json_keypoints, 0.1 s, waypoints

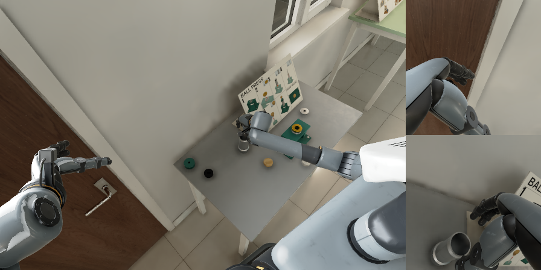R 605 -221 162, -1 0 -100, 97 -25 -1, 72, tips 17 2 124, 28 91 125, 6 91 125, -13 40 67. L 494 345 682, 41 -62 -66, -81 -59 5, 96, tips 17 13 122, 29 -106 123, 6 -107 125, -18 -107 121. Camera 109 230 1102, 52 -24 -82, -55 -83 -10
{"right": {"points": [605.7, -221.2, 282.2, 560.3, -209.3, 162.6, 649.7, -232.4, 161.9], "thumb": [16.7, 2.4, 123.9], "index": [27.6, 91.4, 124.8], "middle": [5.6, 91.1, 124.6], "ring": [-13.1, 40.3, 66.8]}, "left": {"points": [444.2, 419.5, 761.3, 447.2, 310.6, 684.6, 540.6, 379.0, 678.6], "thumb": [16.9, 12.7, 121.9], "index": [29.1, -106.0, 123.5], "middle": [5.6, -107.0, 124.6], "ring": [-18.0, -107.0, 121.0]}}

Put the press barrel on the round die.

{"right": {"points": [606.5, -220.7, 282.3, 560.4, -209.1, 162.9, 649.8, -232.5, 161.8], "thumb": [16.7, 1.8, 123.9], "index": [27.8, 91.5, 124.8], "middle": [5.6, 90.8, 124.6], "ring": [-13.1, 40.3, 67.1]}, "left": {"points": [443.8, 419.7, 760.2, 448.0, 310.7, 683.7, 541.2, 379.5, 678.6], "thumb": [16.8, 12.6, 122.0], "index": [29.1, -105.9, 123.5], "middle": [5.6, -106.9, 124.6]}}
